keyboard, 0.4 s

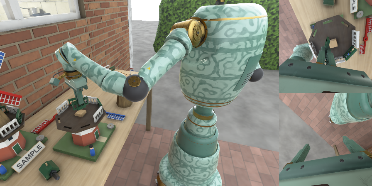R 544 595 1103, 0 100 -1, -74 0 -67, 110. L -269 390 587, -1 100 2, -71 -2 71, 7. Base. Camera 1402, 0 51 86, 100 1 0

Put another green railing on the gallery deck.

L> d8 f37 s43 e13 x7
